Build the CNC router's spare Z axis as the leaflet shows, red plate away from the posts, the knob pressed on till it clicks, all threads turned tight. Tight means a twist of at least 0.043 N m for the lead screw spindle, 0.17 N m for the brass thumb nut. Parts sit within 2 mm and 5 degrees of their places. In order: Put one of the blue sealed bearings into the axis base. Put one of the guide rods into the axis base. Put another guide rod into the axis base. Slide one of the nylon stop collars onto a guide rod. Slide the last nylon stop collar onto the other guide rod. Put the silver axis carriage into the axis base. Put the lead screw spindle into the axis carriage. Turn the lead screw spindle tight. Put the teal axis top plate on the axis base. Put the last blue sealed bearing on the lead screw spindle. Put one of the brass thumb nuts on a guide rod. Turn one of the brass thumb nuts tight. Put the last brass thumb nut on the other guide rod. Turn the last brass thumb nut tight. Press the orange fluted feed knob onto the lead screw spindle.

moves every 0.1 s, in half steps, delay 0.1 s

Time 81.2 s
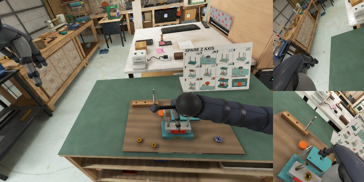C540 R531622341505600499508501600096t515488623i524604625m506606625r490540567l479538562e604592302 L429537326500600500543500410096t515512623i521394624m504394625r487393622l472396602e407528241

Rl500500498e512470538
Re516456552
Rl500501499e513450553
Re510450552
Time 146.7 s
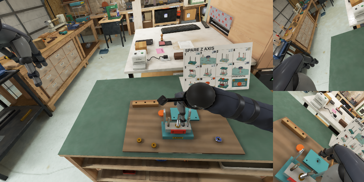C540 R534613341500600500503500600096t515488623i521602625m504607626r488607621l473602603e608592300 L429537326500600500543500410096t515512623i521394624m504394625r487393622l472396602e407528241

hold
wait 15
R511490517501502503500t500503501i500501500m500497500r500497500l500499500
R526482536502502505500
R539478558501504509500
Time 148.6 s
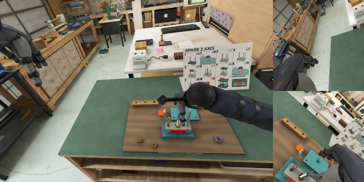C540 R535612344499600501504499600096t515489623i521603625m504605626r488605621l473601604e610591301 L429537326500600500543500410096t515512623i521394624m504394625r487393622l472396602e407528241

R551480574501506511500
R561490588500508513500e552470507
R563504594501508515500e554470502
R555540580502506513500
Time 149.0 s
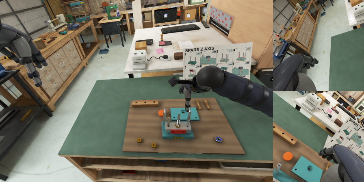C540 R546609360490600501508500600096t515490624i521603625m504604626r488604621l473599605e621585303 L429537326500600500543500410096t515512623i521394624m504394625r487393622l472396602e407527241

R541578559501504509500
R522604533
R507614511502502501500
R500606500
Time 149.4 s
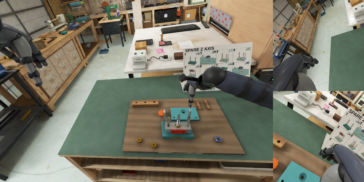C540 R554626372485599501511501599096t515491624i521603625m504604626r488604621l473599605e623587297 L430537326500600500543500410096t515512623i521394624m504394625r487393622l472396602e407528241

R499588497502500501500
R499564497e491512489
R499544496
R501522498
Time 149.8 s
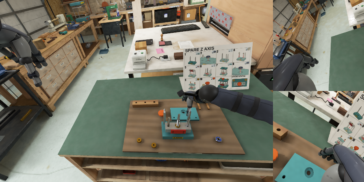C540 R553643372485599502511500599096t515491624i521603625m504604626r488604621l473599605e621590294 L429537326500600500543500410096t515512623i521394624m504394625r487393622l472396602e407528241

R499508497
hold
hold
R500514500
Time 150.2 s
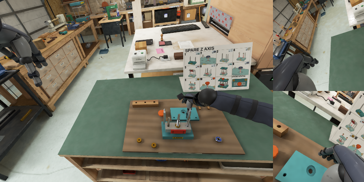C540 R553645372485599502511500599096t515491624i521603625m504604626r488604621l473599605e620591294 L429537326500600500543500410096t515512623i521394624m504394625r487393622l472396602e407528241

R499530502
R499536502
R499532502
R500526500
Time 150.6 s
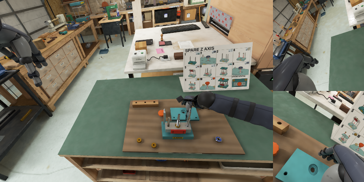C540 R553651372485599502511500599096t515491624i521603625m504604626r488604621l473599605e618592293 L430537326500600500543500410096t515512623i521394624m504394625r487393622l472396602e407528241

R501518498
R501508498
hold
hold
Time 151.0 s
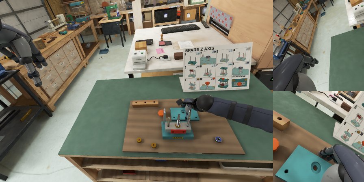C540 R553654372485599502511499599096t515491624i521603625m504604626r488604621l473599605e618593292 L429537326500600500543500410096t515512623i521394624m504394625r487393622l472396602e407528241

hold
Rt500508501i500495501m500496500r500495500l499495503
hold
Ri500495500m500496500r500495500
Rt499500500i500497499m500495500r500494500l500498501
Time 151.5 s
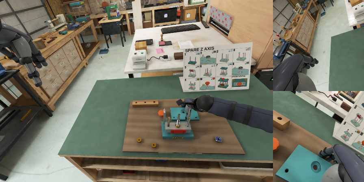C540 R553654372485599502511499599090t515495624i521598626m504602625r488599621l472595607e618593292 L429537326500600500543500410096t515512623i521394624m504394625r487393622l472396602e407528241

Ri500502499l500494502
Rm500495500r500499500l501490502
Rm500495500l500496501
Rm500495500l500495500
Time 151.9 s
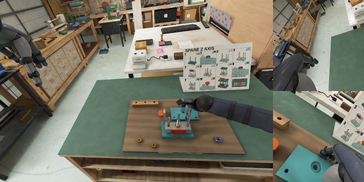C540 R553654372485599502511499599091t515494624i521600625m504598625r488597621l473586609e618593292 L429537327500600500543500410096t515512623i521394624m504394625r487393622l472396602e407528241

Rm500495500l500496500
Rt500507501i500495501m500498500r500498500l500506499
Rt501520502i500488502m500495500r500497501l500510498
Rt501532501i500483502m500491500r500495501
Rt501535500i500483501m500489500r500494501
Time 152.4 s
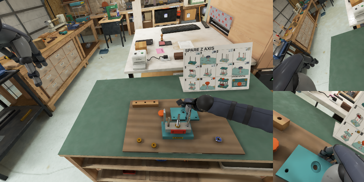C540 R553654372485599502511499599086t515496624i521597626m504597625r488597622l472592608e618593292 L429537326500600500543500410096t515512623i521394624m504394625r487393622l472396602e407528241

Rm500488500r500495501l500502499
Ri499483501
hold
Rl499503499
R500494500
R499484502
R501466504499496502500
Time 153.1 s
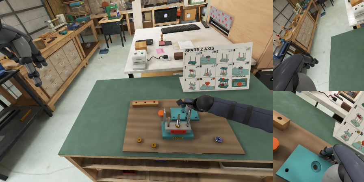C540 R553654372485599502511500599084t515497625i520596626m504596625r487597622l473591609e618593292 L429537327500600500543500410096t515512623i521394624m504394625r487393622l472396602e407528241

R500444506500488500500
R501424509500478500500
R502410513500470500500e544452538
R503400516500464500500e548440544
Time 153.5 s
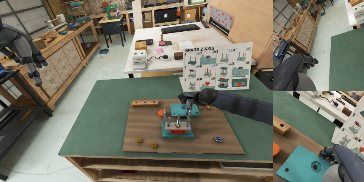C540 R554641373485599500499500600084t515497625i520596626m504596625r487596622l473591608e625586298 L429537327500600500543500410096t515512623i521394624m504394625r487393622l472396602e407528241

R500390517499460502500e546432545
R499390510499454502500
R492398497500450500500
R490422486500446500500
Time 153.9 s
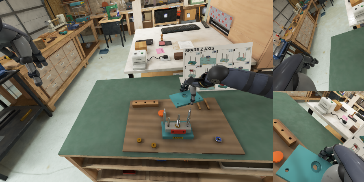C540 R554620376486599495468500595084t515497625i520596626m504596625r487596622l473592608e633572306 L430537327500600500543500410096t515512623i521394624m504394625r487393622l472396602e407528241

R491450484499444502500
R491472482499446502500t499534499i500483501m500489500r501496500
R489482482499446502500
R489486477499444502500
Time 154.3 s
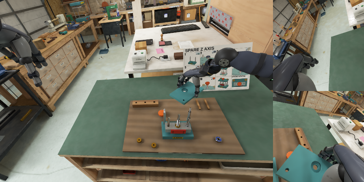C540 R551610372489599490433500574084t515497625i520596626m504596625r488597622l473592608e636565310 L429537327500600500543500410096t515512623i521394624m504394625r487393622l472396602e407528241

R488488473499444502500
R485490469499444502500
R483490469500446500500
R483492469500446500500
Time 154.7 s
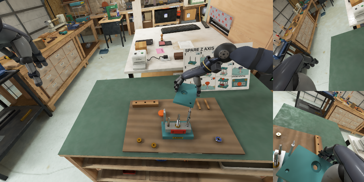C540 R549608366493599485409500540084t514497625i521596625m504597625r488597622l473592608e633564313 L430537327500600500543500410096t515512623i521394624m504394625r487393622l472396602e407528241

R483494469500444500500
R483496469500444500500
R483494471500446500500
R482496473500446500500
